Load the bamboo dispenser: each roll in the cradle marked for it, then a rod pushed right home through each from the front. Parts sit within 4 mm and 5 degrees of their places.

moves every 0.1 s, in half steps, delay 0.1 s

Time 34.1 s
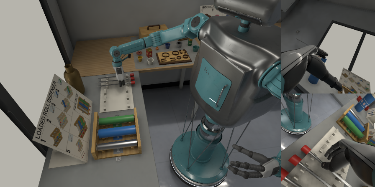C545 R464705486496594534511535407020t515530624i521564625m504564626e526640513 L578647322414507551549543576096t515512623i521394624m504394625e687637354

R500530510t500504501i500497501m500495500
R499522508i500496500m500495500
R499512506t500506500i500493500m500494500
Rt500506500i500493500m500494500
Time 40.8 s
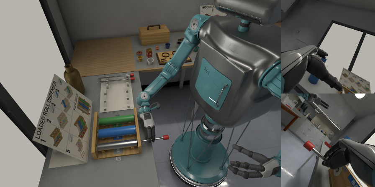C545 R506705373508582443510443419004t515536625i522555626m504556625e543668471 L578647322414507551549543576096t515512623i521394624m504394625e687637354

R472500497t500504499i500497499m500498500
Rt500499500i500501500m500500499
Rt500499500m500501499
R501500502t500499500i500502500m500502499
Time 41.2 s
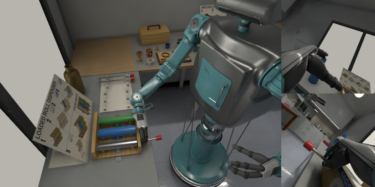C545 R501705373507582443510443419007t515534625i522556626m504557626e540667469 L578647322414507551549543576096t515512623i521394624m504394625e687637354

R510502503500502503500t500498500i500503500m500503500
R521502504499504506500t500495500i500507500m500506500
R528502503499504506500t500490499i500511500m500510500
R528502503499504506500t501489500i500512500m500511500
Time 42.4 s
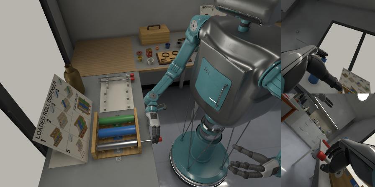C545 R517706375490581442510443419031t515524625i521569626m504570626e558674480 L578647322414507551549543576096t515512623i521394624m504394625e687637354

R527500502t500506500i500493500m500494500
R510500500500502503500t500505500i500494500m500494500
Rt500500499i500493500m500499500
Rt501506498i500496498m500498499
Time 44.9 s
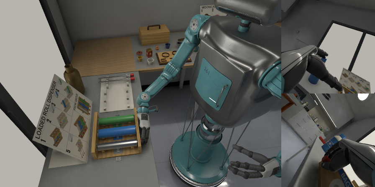C545 R500705372486580441510442419021t516528624i522564626m504564626e547670473 L578647322414507551549543576096t515512623i521394624m504394625e687637354

Rt500498500i500502500m500503500
Rt500497500i500502500m500504500
Rt500496500i500507500m500506500
Ri500505500m500507500
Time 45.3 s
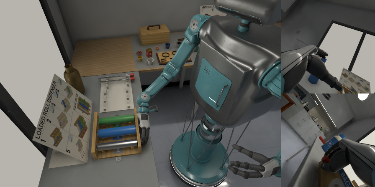C545 R500706373486580442510442419027t516526624i522567626m505567625e547670473 L578647322414507551549543576096t515512623i521394624m504394625e687637354

hold
Rm499504500
R501498502
R511484514
R524468530t499503500i500495499m500499500
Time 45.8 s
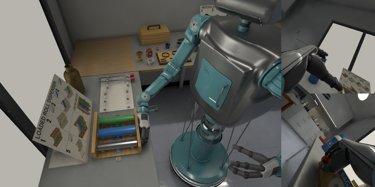C545 R500705373485580442510442419033t516524624i522571626m504573625e548671475 L578647322414507551549543576096t515512623i521394624m504394625e687637354

R532454553502500499500t499505500i500494499m500496500
R530452573504500499500
R512464592512498498500t500504500m500496500
R493482603520496497500m500496500
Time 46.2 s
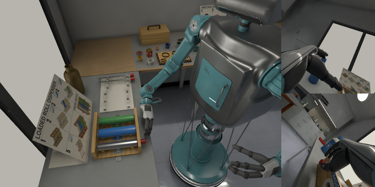C545 R505696386485581444509445417025t515528624i521565625m504570625e550669491 L578647322414507551549543576096t515512623i521394624m504394625e687637354

R482490609522496495500t500501500m500496500
R479494611522498495500t500502499m501500500e489464573
R479494611523498497500t501507498i499496499m500499499e492462570
R478494610523496497500t500501500i500501500m500500501
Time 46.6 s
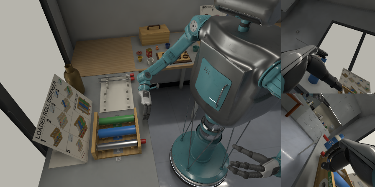C545 R502694409488589457510458410021t515530624i521565625m504567625e548661507 L578647322414507551549543576096t515512623i521394624m504394625e687637354

R475496610523496497500t500504499i500498499m500497499
R472496609522498495500t501508498i500495499m500496499
R468496607523498497500t501511496i499492498m500495498
R464498606526498497500t501508498i499495499
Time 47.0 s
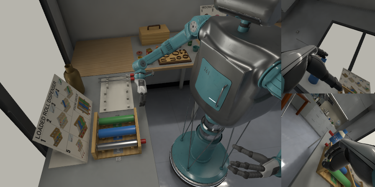C545 R496693432491595472511473404010t516537622i521561624m504563624e545651520 L578647322414507551549543576096t515512623i521394624m504394625e687637354

R457500603530498496500t499490503i500505502m500502502
R453502601533500497500m500503502
R448502598534502498500
R444504596534502498500
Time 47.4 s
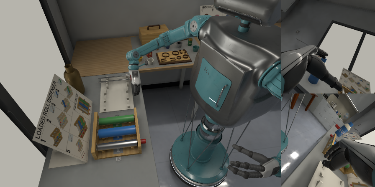C545 R487693455493599493511494401017t515532624i521563625m504564625e540642524 L578647322414507551549543576096t515512623i521394624m504394625e687637354

R441506593536500497500
R440506591536500497500
R440506594536500497500
R441508593534500498500
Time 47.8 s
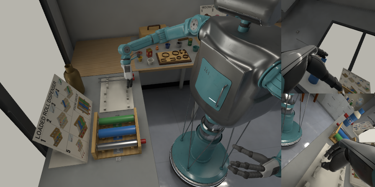C545 R475695475494598518511518402020t515529625i521564625m504564625e533638522 L578647322414507551549543576096t515512623i521394624m504394625e687637354

R447510581533500499500
R457514568528500500500
R470524549518500501500
R485530532
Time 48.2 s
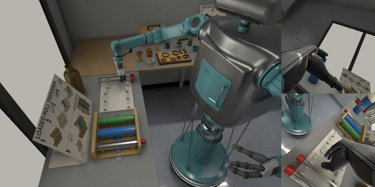C545 R465697492495593537511538408020t515529625i521564625m504564625e527636517 L578647322414507551549543576096t515512623i521394624m504394625e687637354

R495522517
hold
hold
R499500498
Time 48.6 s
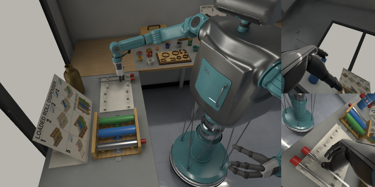C545 R463700495495592539511539409020t515529625i521564625m504564625e527637516 L578647322414507551549543576096t515512623i521394624m504394625e687637354

hold
hold
R498514504
R499530508
R499538511500502497500
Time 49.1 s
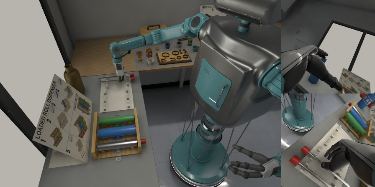C545 R463703496495592539511539409020t515529625i521564625m504564625e526638515 L578647322414507551549543576096t515512623i521394624m504394625e687637354

R498536514t500504500i500497500m500497500
R497530512500500500500t500506500i500495500m500495500
R500522510t500506500i500495500m500495500
R501512504t500506500i500494500m500495500
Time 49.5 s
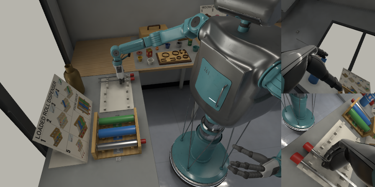C545 R463710499496592539511539409012t515534625i521560626m504560625e526639513 L578647322414507551549543576096t515512623i521394624m504394625e687637354

Rt500505500i500494500m500495500
Rt500501500i500494500m500495500
R500500500i500498499m500494499
Rt500506498i500497499m500499499
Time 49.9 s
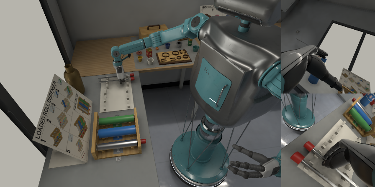C545 R463710499496592539511539409007t515534625i521556626m504556626e526640513 L578647322414507551549543576096t515512623i521394624m504394625e687637354

Rt501512497i500495498m500499499
Rt501516495i499492497m500498498
Ri499491497m500496498
hold
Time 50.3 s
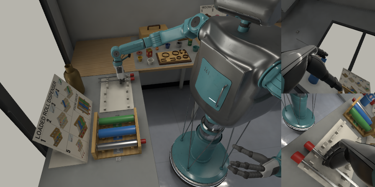C545 R463710499496592539511539409005t515537625i521556626m504557625e526640513 L578647322414507551549543576096t515512623i521394624m504394625e687637354

hold
R502480499
R506460498
R517454492
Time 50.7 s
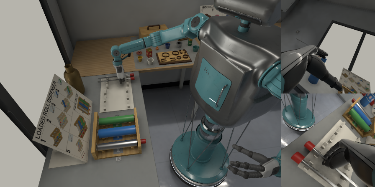C545 R463706499496592539511539409004t515537625i521556626m504557625e527638515 L578647322414507551549543576096t515512623i521394624m504394625e687637354

R526464482496500498500
R539478466486500498500
R553492455475500497500
R569500442469500497500
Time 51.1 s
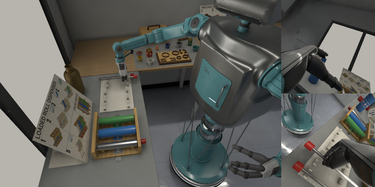C545 R471701492497595531511531406004t515537625i521556626m504557625e533637522 L578647322414507551549543576096t515512623i521394624m504394625e687637354

R582502432466500496500
R585502427466500496500
R585502427466500496500
R587502426466500496500e548496528
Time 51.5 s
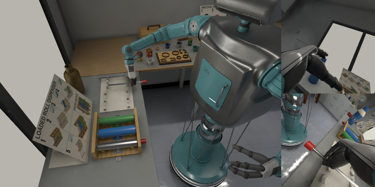C545 R489702477499600508512508401004t515537625i521556626m504557625e543637530 L578647322414507551549543576096t515512623i521394624m504394625e687637354

R588504427465502495500
R585504427465502495500
R585504427466500496500
R585504427466500496500
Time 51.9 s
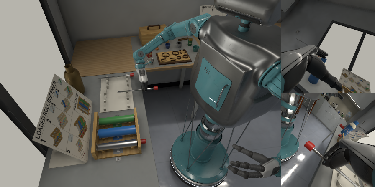C545 R507702461502599484511484402004t515537625i521556626m504557625e553639533 L578647322414507551549543576096t515512623i521394624m504394625e687637354

R587504426466500496500
R585504427466500496500
R585504427466500496500
R585506427466500496500
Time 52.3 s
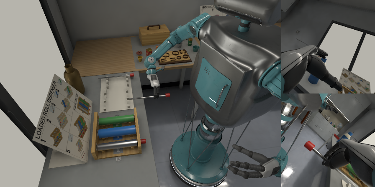C545 R525703445505592461510461408004t515537625i521556626m504557625e566646532 L578647322414507551549543576096t515512623i521394624m504394625e687637354

R581506425466500496500
R566504419473500498500
R548504413482500499500
R528506401489500499500
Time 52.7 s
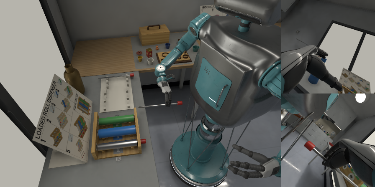C545 R540704427506583444509444418004t515537625i521556626m504557625e577656524 L578647322414507551549543576096t515512623i521394624m504394625e687637354

R512506390
R504504389
R502502396
R501502418
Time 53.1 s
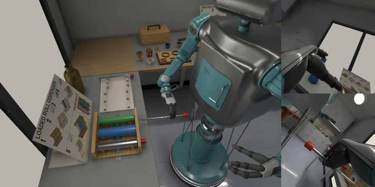C545 R542705405507582443509442419004t515537625i521556626m504557625e573667509 L578647322414507551549543576096t515512623i521394624m504394625e687637354

R499502444
R499500473
hold
R500500500
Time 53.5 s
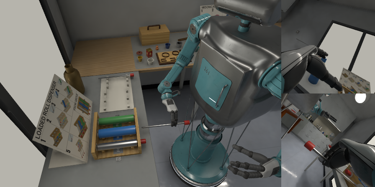C545 R542705397507582443509442419004t515537625i521556626m504557625e571670503 L578647322414507551549543576096t515512623i521394624m504394625e687637354

R500500500
hold
R493500501500498500500t501512496i500490496
R482502499500496500500
R474504500
R475502497
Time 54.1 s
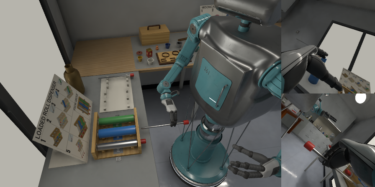C545 R539706397508582443510442419004t515536625i522555626m504557625e568670502 L578647322414507551549543576096t515512623i521394624m504394625e687637354

R482500497
hold
R497500500t501509497i499496498
hold
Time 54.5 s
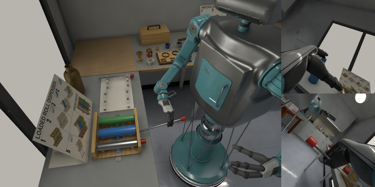C545 R536706397508582443510442419000t515542623i521551624m504553624e567670501 L578647322414507551549543576096t515512623i521394624m504394625e687637354

Rt500496501i500501501m500500501
Rt500497501i500502501m500502501 L500502500t500498501i500502501m500503500
Rt501502500i500499500m500501501 L497506510496504501500t500492501i500508501m500508500
Rt501509497i499496498m500499499 L493510521490510503500t500489501i500511501m500512500
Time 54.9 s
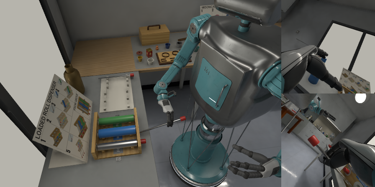C545 R536706397508582443510442419000t515540624i521553625m504554625e567670501 L578647322414507551549543576096t515511623i521395625m504395625e687637354

Rt501511496i499494497 L490514529483516504500t500488500i500513500m500512500
Rt501508497i500495498m500497499 L487520536480520503500t500488500i500511500m500512500
L485522542478524505500t500488500i500511500m500512500
L483522547477526506500t500486500i500512500m500512500
